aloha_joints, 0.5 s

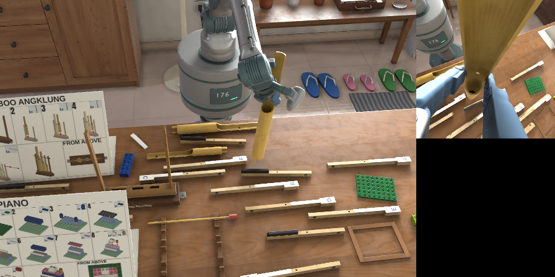R joints 8 36 72 24 97 42, 584 28 1024, -34 46 -82, 80 60 0, 40. Torso joints 82. Base. Camera 1542 -446 1959, -66 17 -73, 26 96 -1
[0.133, 0.633, 1.260, 0.421, 1.685, 0.742, 0.44, 0.082, 0.000, 0.000, 0.000]

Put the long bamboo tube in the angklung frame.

[0.207, 0.649, 1.161, 0.142, 1.918, 0.247, 0.01, 0.082, 0.000, 0.000, 0.000]
